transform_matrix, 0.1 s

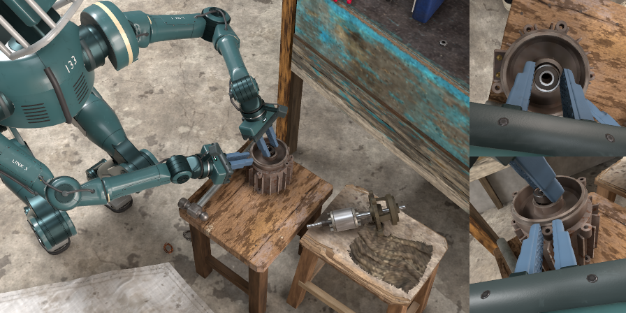R 432 360 520, 25 91 -31, 96 -27 -1, 13. L 455 425 538, 38 11 -92, 27 -96 -1, 31. Camera 1269 -340 1997, -47 37 -80, 64 77 -2
right matrix: 0.092 0.963 0.255 0.432 0.300 -0.271 0.915 0.360 0.949 -0.008 -0.314 0.520; gripper: 0.013
left matrix: 0.886 0.266 0.379 0.455 0.242 -0.964 0.111 0.425 0.395 -0.006 -0.919 0.538; gripper: 0.031

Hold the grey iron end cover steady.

right matrix: 0.093 0.964 0.251 0.431 0.302 -0.267 0.915 0.360 0.949 -0.010 -0.316 0.519; gripper: 0.006
left matrix: 0.886 0.266 0.380 0.457 0.242 -0.964 0.111 0.425 0.396 -0.007 -0.918 0.535; gripper: 0.020
